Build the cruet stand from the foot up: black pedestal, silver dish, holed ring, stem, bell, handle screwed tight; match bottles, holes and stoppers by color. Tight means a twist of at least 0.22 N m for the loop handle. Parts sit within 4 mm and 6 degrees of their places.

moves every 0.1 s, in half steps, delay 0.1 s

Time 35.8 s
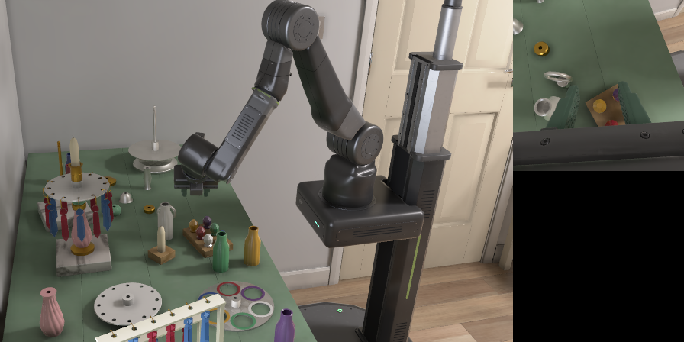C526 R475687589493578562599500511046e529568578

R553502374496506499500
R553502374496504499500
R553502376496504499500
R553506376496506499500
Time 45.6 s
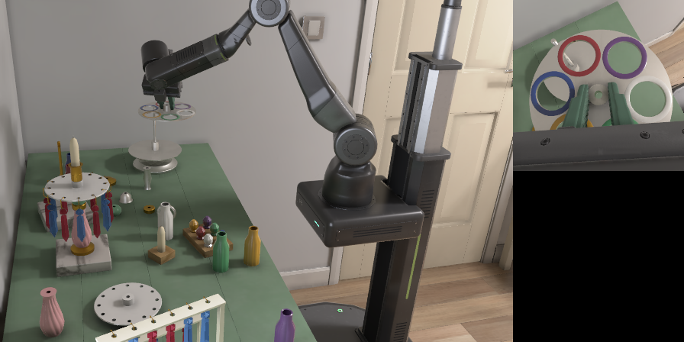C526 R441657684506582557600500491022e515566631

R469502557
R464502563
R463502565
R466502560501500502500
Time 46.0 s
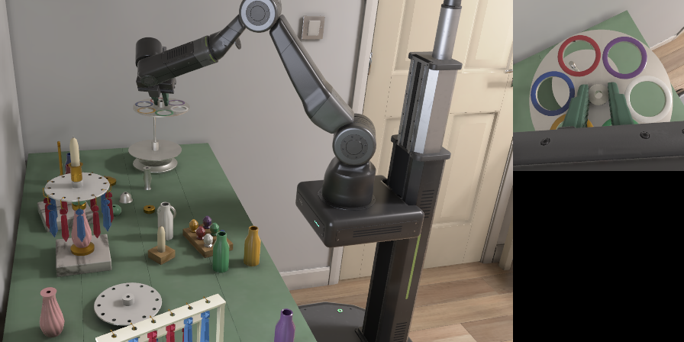C526 R433658697506582557600499491022e507573637

R472504548
R481506535
R491510517
R498512507
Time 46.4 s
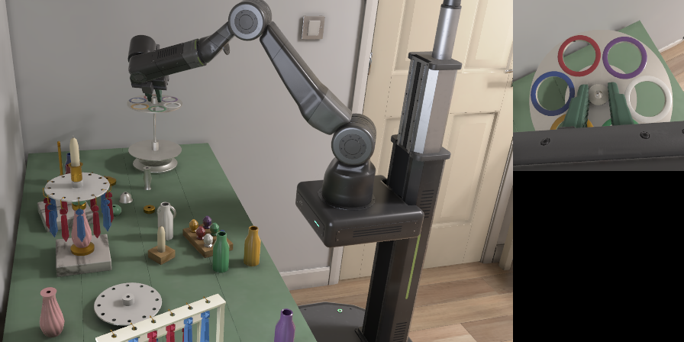C526 R427660707505582557600500491022e503579642

R502510499
R504508499
R503506497
R502504499
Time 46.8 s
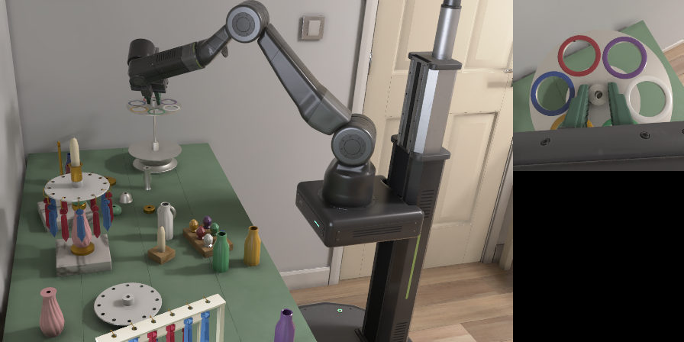C526 R427663708505582557600500491022e502579642

hold
hold
hold
R503510497
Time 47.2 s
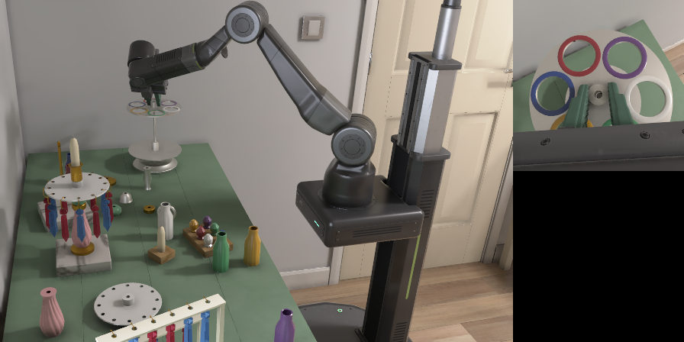C526 R427664708505582557600500491022e502580642

R503528497
R501556498
R502576499
R502586499
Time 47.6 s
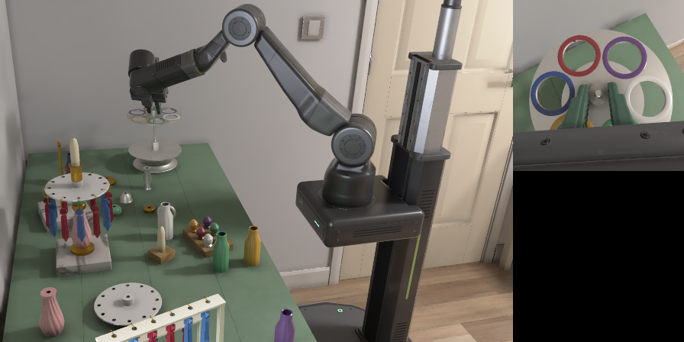C526 R427675708505582557600500491022e498584643

R503586497
R503574497
R502556499
R502534499
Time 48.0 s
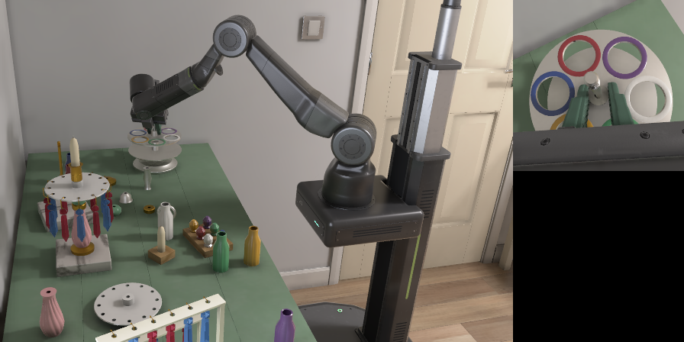C526 R427692708505582557600500491022e493591645

R503516497
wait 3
R502502499500500500524
hold
hold
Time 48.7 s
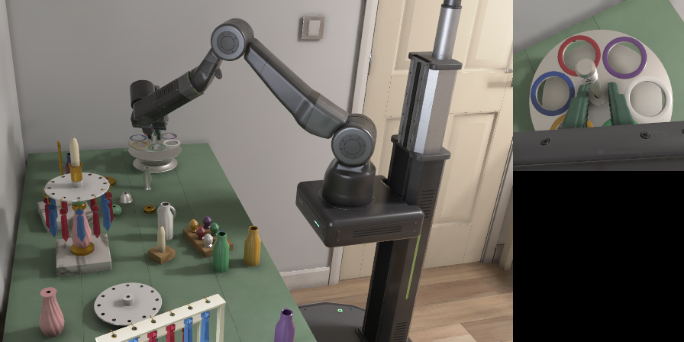C526 R427694708505582558600500491022e492593645

hold
hold
hold
hold
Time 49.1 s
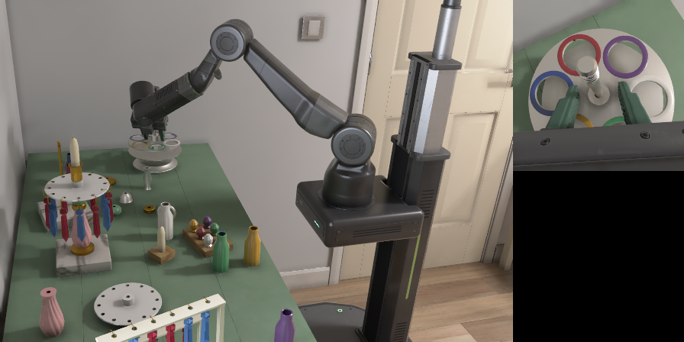C526 R427694708505582557600500491046e492593645

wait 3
R503490495
R503484489
R503476474498500501500
R502474456496498501500
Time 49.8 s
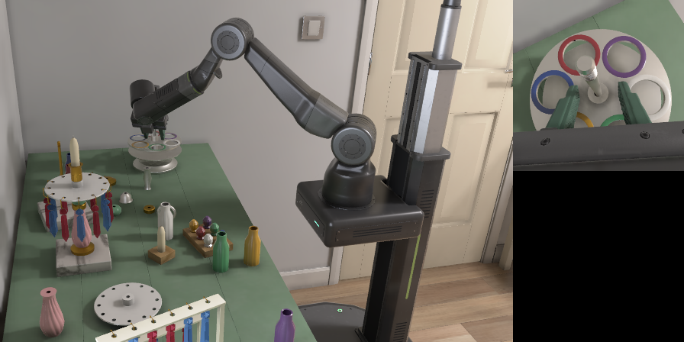C526 R427692706505582557600500491046e493591643

R503474430496496499500
R504478407496494499500
R504482386494492500500
R506490377494492500500
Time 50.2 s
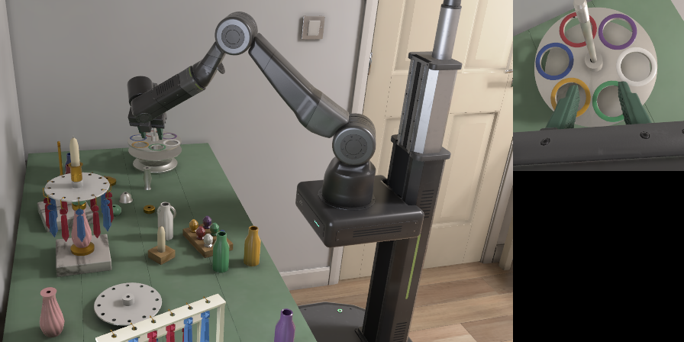C526 R427688690503584555600500495046e497584633

R506500386494492500500
R504508401494494500500
R503514426494496502500
R504516449496496501500
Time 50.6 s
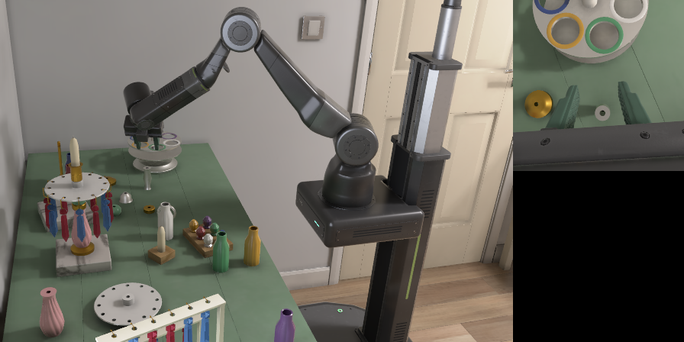C526 R428688666500586551600500500046e498581623

R502514472
R501512489
R501508498
hold
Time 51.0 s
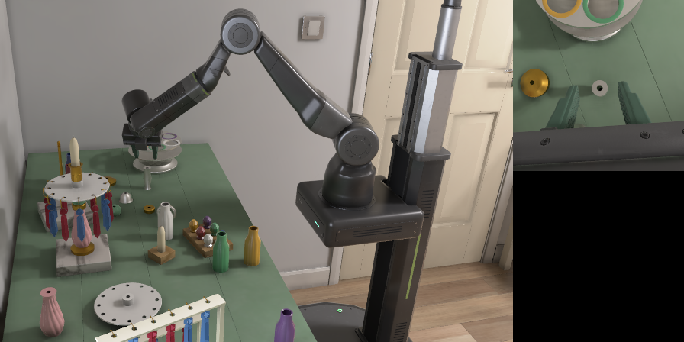C526 R428691661499587550600500501046e498582621

hold
hold
R503506503
R502516508
R503532510
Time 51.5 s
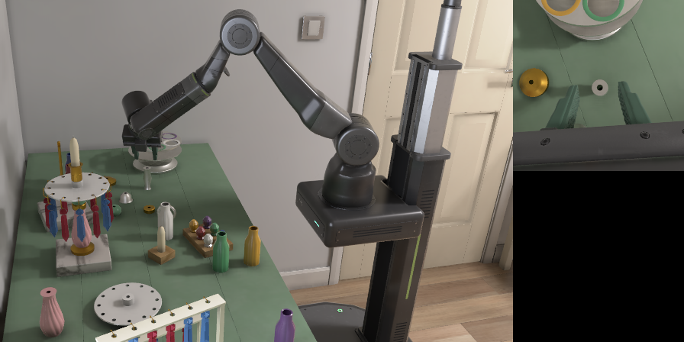C526 R428693662499587550600500501046e497583621

R503546510
R502552508
R502554506
R502548501
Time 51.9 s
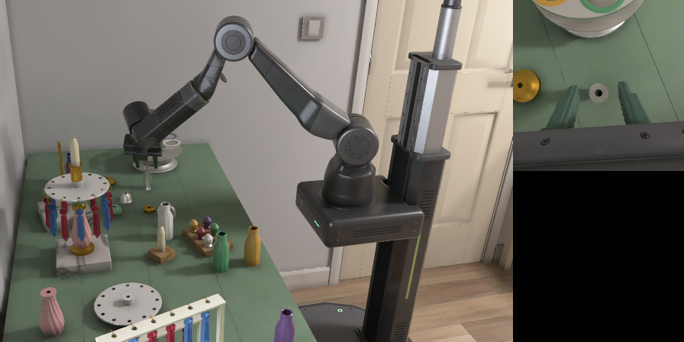C526 R428703664499587550600500501046e492589622

R502540499
R501526498
R502514499
hold
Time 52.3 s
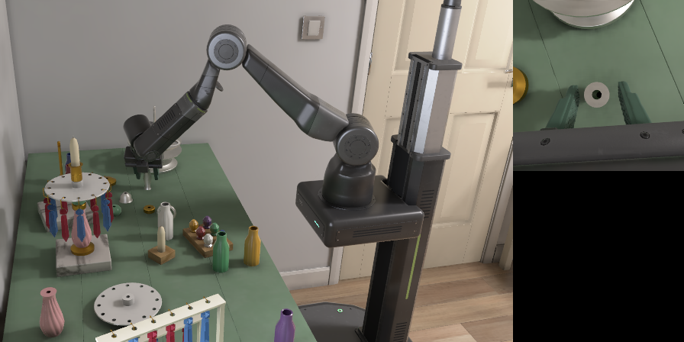C526 R428711664499587550600500501046e489593622

hold
hold
R501498498500500500460
R502498499500500500460
R502498499500500500460
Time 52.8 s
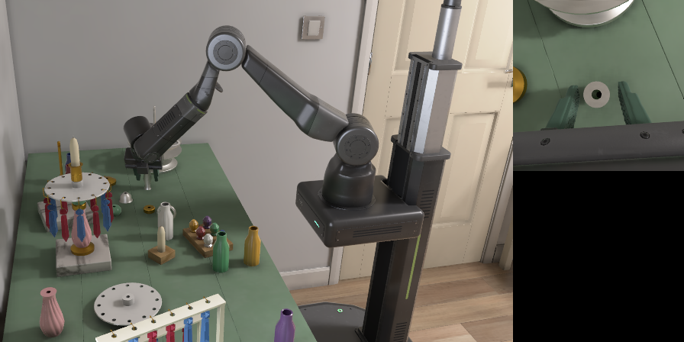C526 R428711664499587550600500501040e489593622

R502498499500500500460
hold
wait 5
R502492499
R502482501
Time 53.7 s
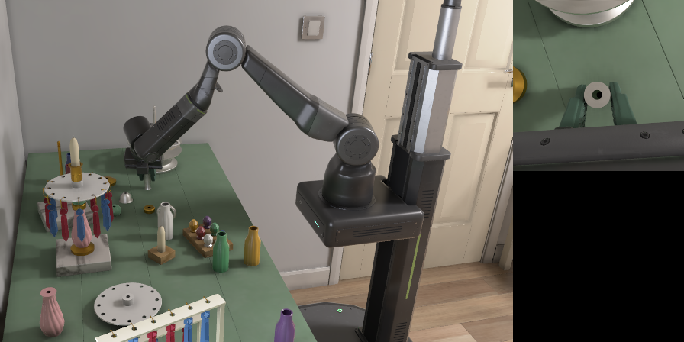C526 R428711664500587550600500501026e489593622

R502466508
R501450516
R500428529
R501412539
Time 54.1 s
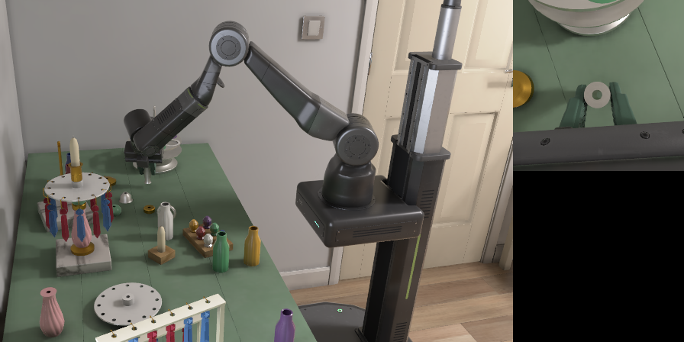C526 R428703666500587550600500501026e494587624

R503400551
R501396560
R500394565
R500394565
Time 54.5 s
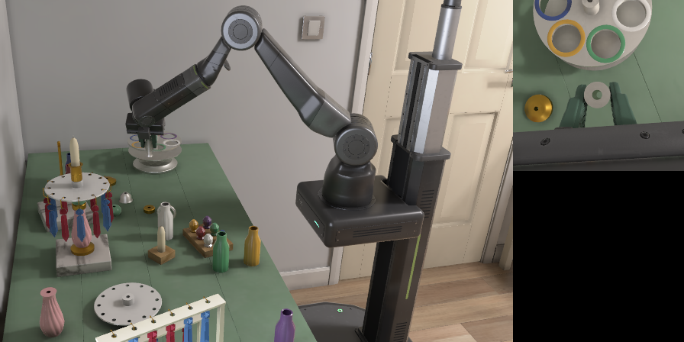C526 R428682678499587550600500501026e502578631

R500392565
R500396563
R499414554
R500432544
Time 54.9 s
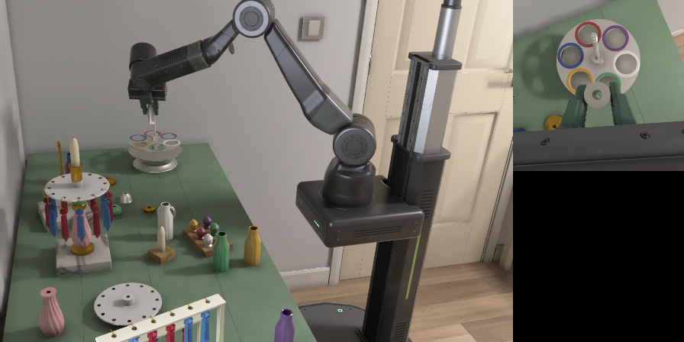C526 R427660692499587550600500501026e508573636

R501454533
R502472522
R503490510
R502500501
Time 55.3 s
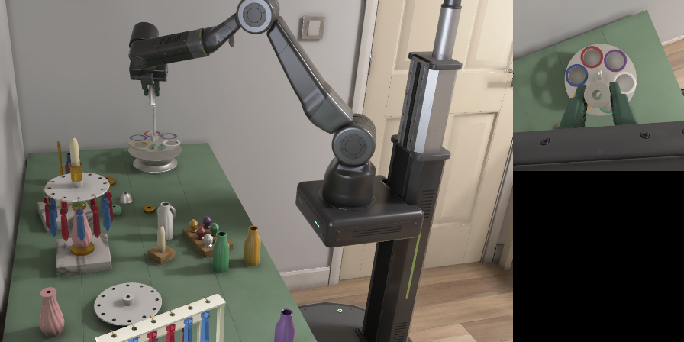C526 R427652699500587550600500501026e509572638

hold
hold
hold
R502500508
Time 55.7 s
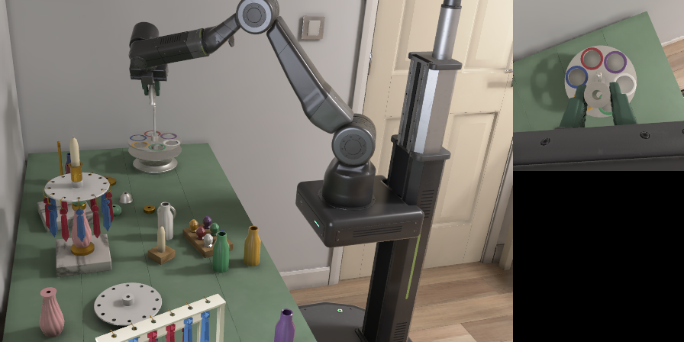C526 R427652699500587550600500501026e509572638

R503500516
R503504524
R503506530
R503510530
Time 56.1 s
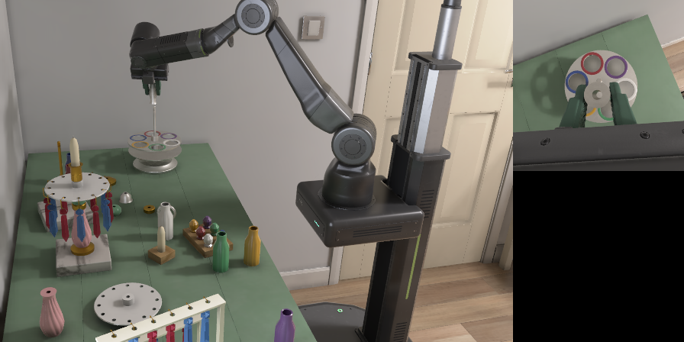C526 R427654704500587550600500501026e508574641

R503512524
R501512512
R501512504
R502510499
